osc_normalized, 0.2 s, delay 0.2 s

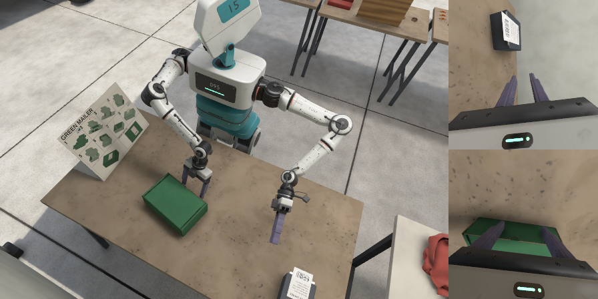R 474 67 52, 30 -6 -95, 20 98 0, 104. L 550 497 149, 92 17 -35, 33 14 93, 36. Base. Camera 981 451 1220, -55 -25 -80, -47 88 4

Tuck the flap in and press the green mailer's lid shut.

[-0.012, 0.030, 0.125, 0.003, 0.002, -0.070, -0.62, -0.074, 0.311, -0.129, 0.077, -0.116, 0.072, 0.44, 0.000, 0.000, 0.000]
